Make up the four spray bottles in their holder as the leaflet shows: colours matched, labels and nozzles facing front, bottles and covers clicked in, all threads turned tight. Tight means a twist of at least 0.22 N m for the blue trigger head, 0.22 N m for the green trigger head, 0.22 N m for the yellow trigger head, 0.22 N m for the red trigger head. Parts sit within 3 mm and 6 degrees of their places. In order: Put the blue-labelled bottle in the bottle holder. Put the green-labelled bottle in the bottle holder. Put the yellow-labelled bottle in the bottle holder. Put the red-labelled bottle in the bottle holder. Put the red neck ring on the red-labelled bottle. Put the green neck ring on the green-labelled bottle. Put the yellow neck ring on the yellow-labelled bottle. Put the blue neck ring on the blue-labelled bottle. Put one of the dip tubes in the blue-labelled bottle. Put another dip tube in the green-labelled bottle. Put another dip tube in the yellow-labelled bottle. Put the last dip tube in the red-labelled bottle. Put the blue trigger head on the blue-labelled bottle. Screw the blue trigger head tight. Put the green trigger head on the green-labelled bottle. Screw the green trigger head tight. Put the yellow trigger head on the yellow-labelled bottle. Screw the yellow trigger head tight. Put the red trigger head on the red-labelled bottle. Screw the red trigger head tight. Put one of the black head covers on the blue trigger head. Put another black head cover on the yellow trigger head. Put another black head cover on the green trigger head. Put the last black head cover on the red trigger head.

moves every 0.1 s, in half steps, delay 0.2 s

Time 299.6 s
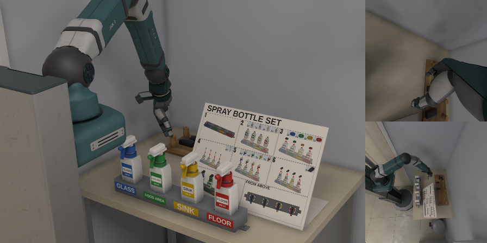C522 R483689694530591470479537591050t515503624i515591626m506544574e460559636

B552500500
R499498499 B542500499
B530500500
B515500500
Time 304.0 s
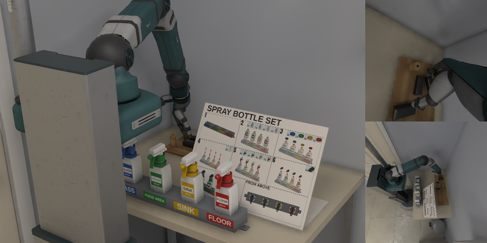C522 R498703727530592474478533592050t515502624i515591626m506544574e477574668

R553486534554550510500
R554496548553544511500
R547504547547538511500
R538508541543530513500
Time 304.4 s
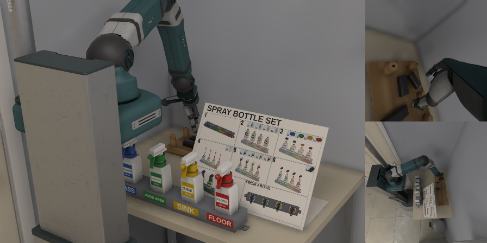C522 R507699732520598500511497599050t515502624i515591626m506544574e482568665

R528512529536524512500
R520514516529518511500
R511514505519512507500
R504514501513506504500
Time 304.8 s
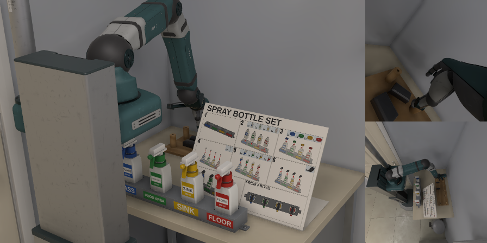C522 R514700740515596522531474591050t515502624i515591626m506544574e485577665

R501510499
hold
R500500500500500500500
hold
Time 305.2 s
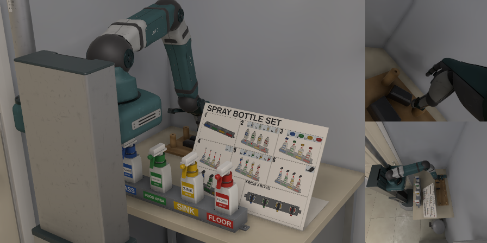C522 R515702741513594531537466586050t515502624i515591626m506544574e486582666

hold
R499514501
R497528500
R497534500
R497532500
R497528500
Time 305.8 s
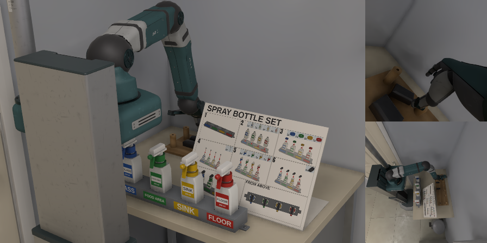C522 R515705741513594531537466586050t515502624i515591626m506544574e486585666

R500522500
R500514500
R500508497
R490504485
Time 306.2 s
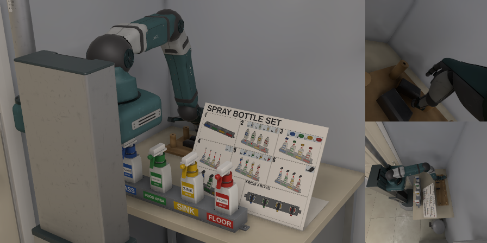C522 R514711741513594531537466586050t515502624i515591626m506544574e486590666

R481502471500498500500
R476500470
R479500475500498500500
R480500481500498500500
